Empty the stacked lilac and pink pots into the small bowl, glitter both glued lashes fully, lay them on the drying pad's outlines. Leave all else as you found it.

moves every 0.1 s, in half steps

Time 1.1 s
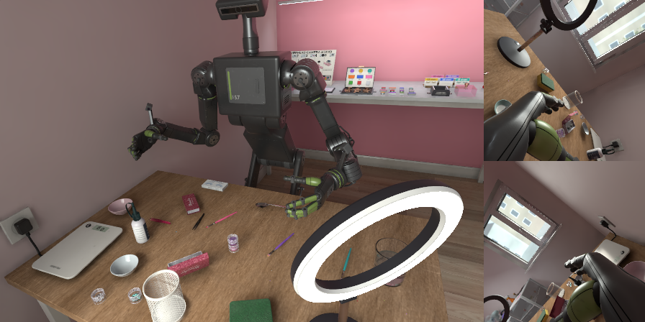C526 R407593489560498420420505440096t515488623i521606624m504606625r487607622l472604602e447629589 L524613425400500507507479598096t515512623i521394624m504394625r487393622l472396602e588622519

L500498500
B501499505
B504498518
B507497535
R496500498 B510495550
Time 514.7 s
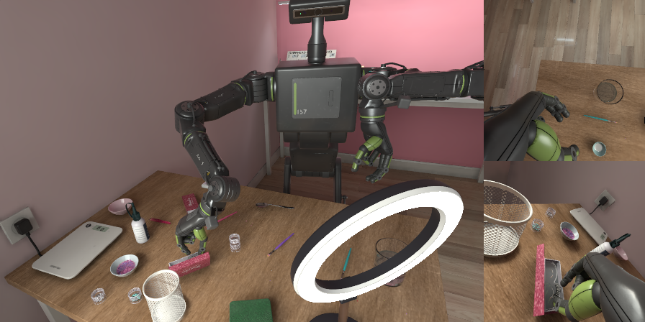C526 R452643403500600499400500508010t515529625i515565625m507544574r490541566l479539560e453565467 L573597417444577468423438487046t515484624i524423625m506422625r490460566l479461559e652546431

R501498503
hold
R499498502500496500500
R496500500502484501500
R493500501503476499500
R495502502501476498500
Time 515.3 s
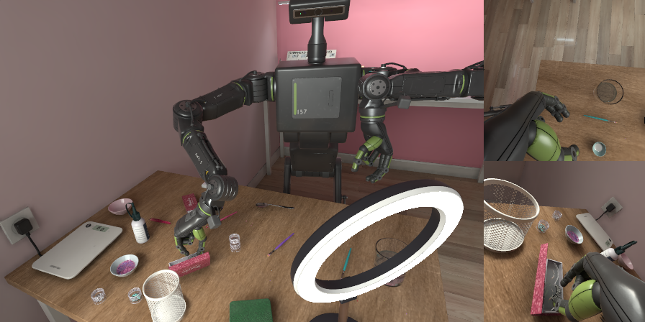C526 R451643403500600501400500496010t515529625i515565625m507544574r490541566l479539560e451565469 L573597417444577469423438487046t515484624i524423625m506422625r490460566l479461559e652546431

R496504500500480500500
R497506501500486500500
R499506502500490500500
R499506502
R499504502
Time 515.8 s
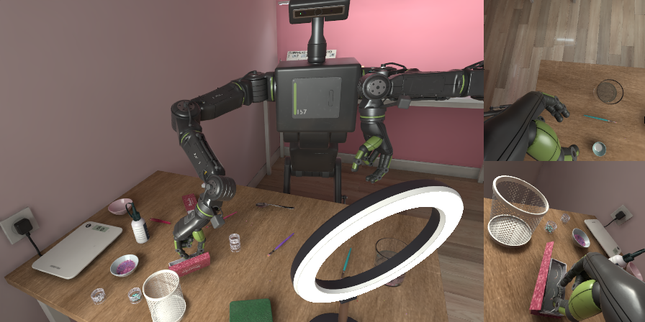C526 R451645403500600501401500486010t515529625i515565625m507544574r490541566l479539560e449565471 L573597417444577468423438487046t515484624i524423625m506422625r490460566l479461559e652546431

R501504503
R502504501
R502504501
R501502503
R501502503
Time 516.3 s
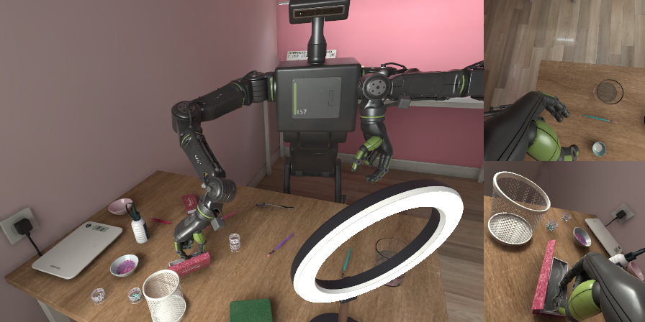C526 R451647403500600501401500486010t515529625i515565625m507544574r490541566l479539560e449566471 L573597417444577469423438487046t515484624i524423625m506422625r490460566l479461559e652546431

hold
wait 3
R500498500498502499500
hold
R501498503
hold
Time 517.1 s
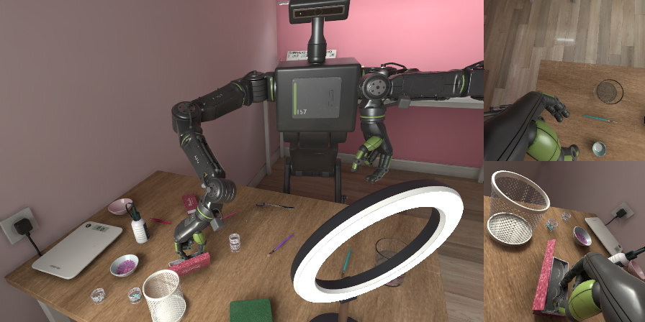C526 R451647403500600500401500487010t515529625i515565625m507544574r490541566l479539560e449567471 L573597417444577468423438487046t515484624i524423625m506422625r490460566l479461559e652546431

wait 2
R499498502t500502500i500497500
Rt500504499i500497499m500500499r500500499l500500499
Rm500500498r500500498l500500498
Rt500504499i500498499m500500497r500500497
Rl500500498
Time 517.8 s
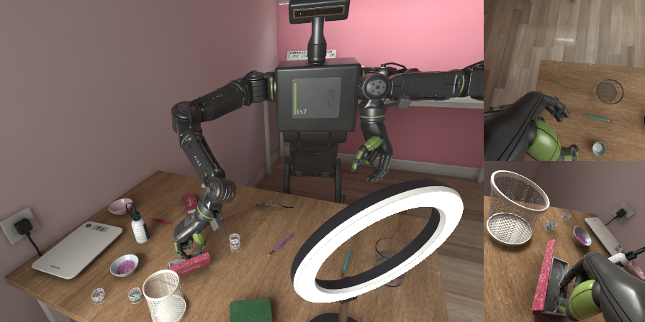C526 R451647403500600500401500487005t515532624i515562625m507544573r490541565l479539558e449567471 L573597417444577468423438487046t515484624i524423625m506422625r490460566l479461559e652546431

Rm500500498
Rr500500499
hold
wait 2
R501494503
R501492503
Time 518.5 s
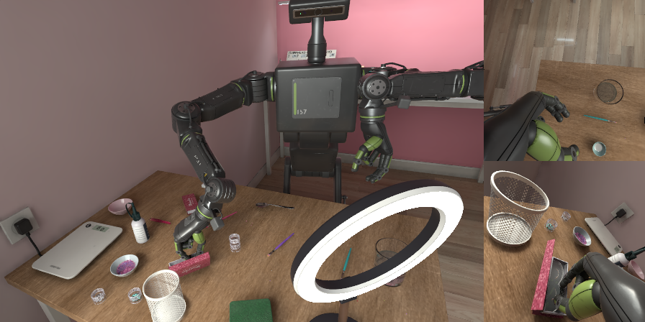C526 R451647403500600500401500487005t515533624i515562625m507544571r490540563l478539557e449567471 L573597417444577469423438487046t515484624i524423625m506422625r490460566l479461559e652546431

R502492501
R502492501i500499500
R501490503
R499488502
R499486502
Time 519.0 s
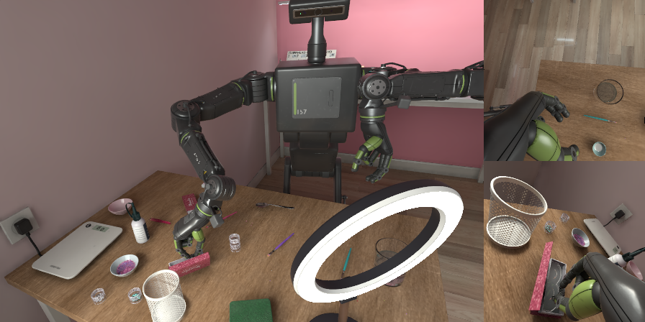C526 R451645403500600500401500487003t515534624i516561625m507544571r490540563l478539557e449566471 L573597417444577469423438487046t515484624i524423625m506422625r490460566l479461559e652546431

R501484503t500499501i500499501m499500504r500500503l501500503e502486496
R502482501t500501500i500500501m499500503r500500502l501500502e502486496
R502480501i500499500m500500501r500500501l501500500
R501482503t500499500m500500501r500500501l500500501
R500486500t500499500
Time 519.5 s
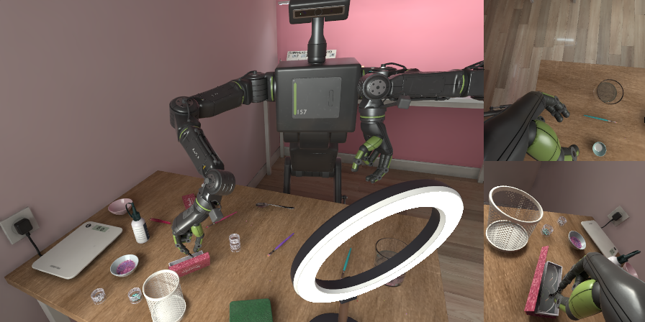C526 R451640403500600500401500487002t515534624i516560625m506544573r491540565l479539559e448563472 L573597417444577469423438487046t515484624i524423625m506422625r490460566l479461559e652546431

hold
hold
R501498498
R500498494
R500498494
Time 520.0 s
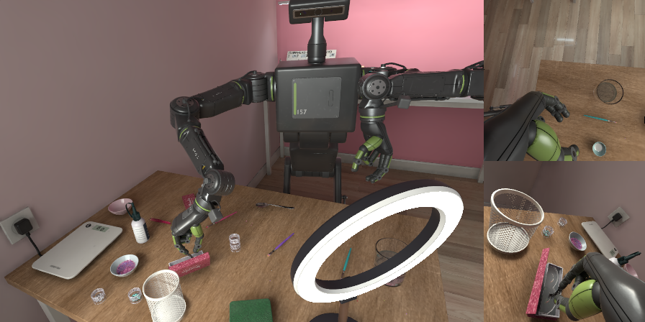C526 R451640402500600500401500487003t515533624i516560625m506543574r490540566l479539560e449563471 L573597417444577468423438487046t515484624i524423625m506422625r490460566l479461559e652546431

R502498494
hold
R500496500
hold
hold
R501498503500498500500
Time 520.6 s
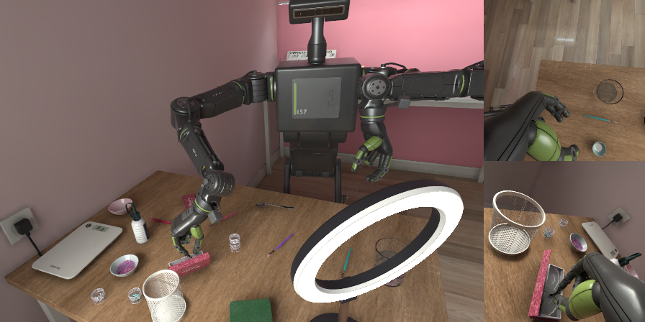C526 R450640401500600500401500487003t515533624i516560625m506543574r490540566l479539560e449563471 L573597417444577468423438487046t515484624i524423625m506422625r490460566l479461559e652546431

R499500502500492500500
R497502503500484500500
R497502503500480500500
R497502503500480500500
R498502504500480500500
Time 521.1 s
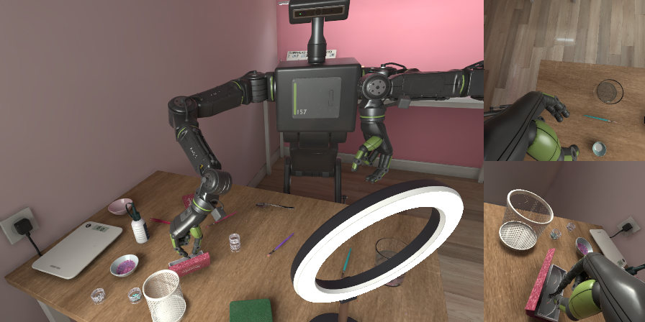C526 R450641401500600500404500471003t515533624i516560625m506543574r490540566l479539560e447563474 L573597417444577469423438487046t515484624i524423625m506422625r490460566l479461559e652546431

R497502503500480500500
R499502502498482499500
R497502501498486499500
R499504502500490500500
R499506502500492500500
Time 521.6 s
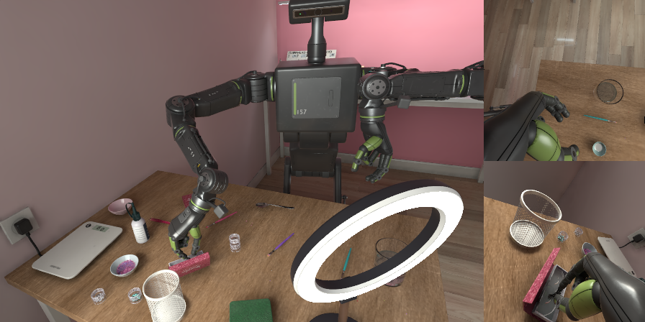C526 R449642401500600500409500459003t515533624i516560625m506543574r490540566l479539560e444563477 L573597417444577468423438487046t515484624i524423625m506422625r490460566l479461559e652546431

R499506502
R501506503
R501506503
R501506503
R502506501
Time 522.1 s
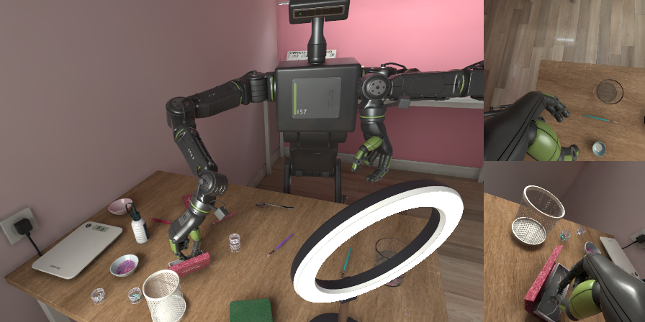C526 R449645401500600500410500457003t515533624i516560625m506543574r490540566l479539560e444564477 L573597417444577468423438487046t515484624i524423625m506422625r490460566l479461559e652546431

R502506501
R501504503
R501502503
hold
R500502500
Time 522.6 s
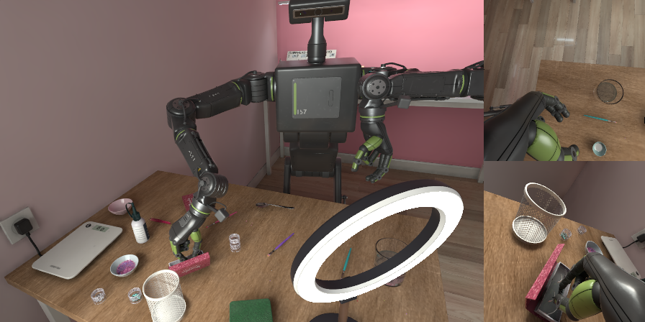C526 R449646402500600500410500457003t515534624i516560625m506543574r490540566l479539560e444565477 L573597417444577468423438487046t515484624i524423625m506422625r490460566l479461559e652546431

R500504500t500499501e506498491
Ri500501501
R501504503
R501506503
hold
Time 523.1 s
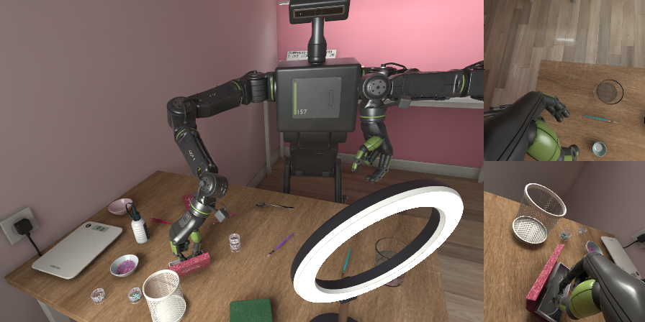C526 R449646401500600500410500457003t514534624i516560626m506543574r490540566l479539560e445564476 L573597417444577468423438487046t515484624i524423625m506422625r490460566l479461559e652546431

hold
R501502503
R501500503t502499500i499501500
R501498503
R501496503
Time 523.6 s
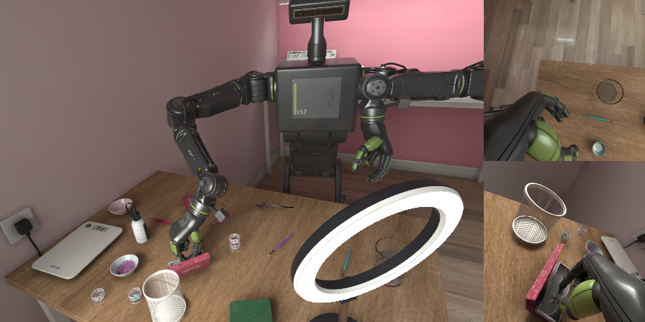C526 R449646401500600500410500457003t515534624i515560626m506544574r490540566l479539560e445564476 L573597417444577469423438487046t515484624i524423625m506422625r490460566l479461559e652547431

R501494503
R503492503
R504492506
R504496506t499500500
R504498506
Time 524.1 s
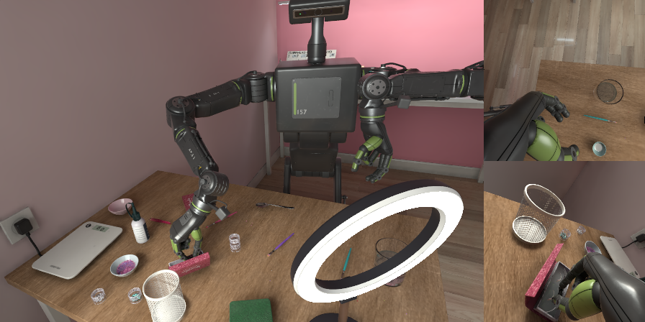C526 R449645402500600500410500457004t516533624i515561626m506544574r490540566l479539560e444564477 L573597417444577468423438487046t515484624i524423625m506422625r490460566l479461559e652546431

R504500506
R502500505
R502502505
R501502503
R501504503
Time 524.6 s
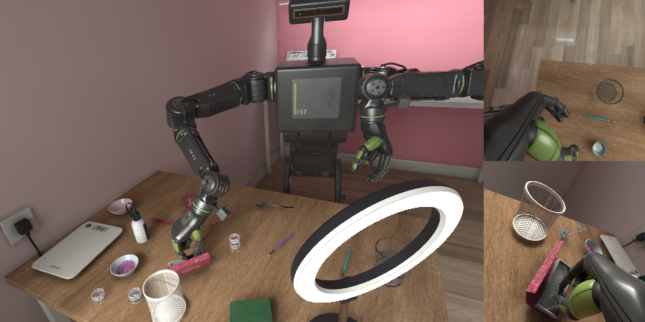C526 R450646403500600500410500457004t515533624i515561626m506544574r490540566l479539560e444564477 L573597417444577468423438487046t515484624i524423625m506422625r490460566l479461559e652546431

R502504501
R502502501
R502500501
R501502503i500499500
hold
R499504502
hold
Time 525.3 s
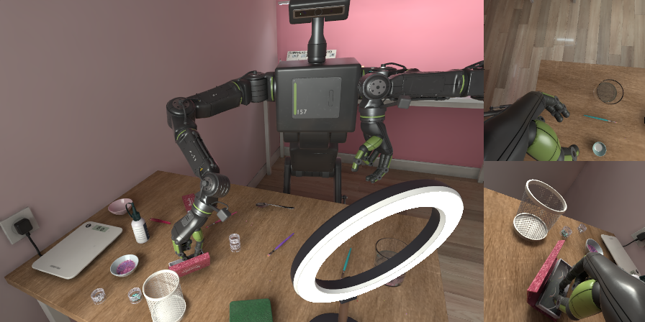C526 R450647403500600500410500457003t515533624i516560626m506544574r490540566l479539560e444565477 L573597417444577468423438487046t515484624i524423625m506422625r490460566l479461559e652546431

hold
hold
R501502503i500501499
hold
hold
Rt501500500
